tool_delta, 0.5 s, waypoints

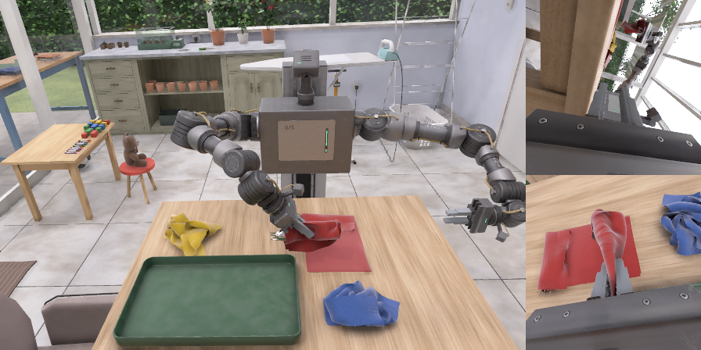R 103 651 852, 68 73 1, 1 0 -100, 9. L 576 724 1001, -100 0 0, 0 -100 -8, 22. Base. Camera 756, -2 48 88, 100 4 0

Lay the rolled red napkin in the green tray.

R391565430498498503499 L500500500
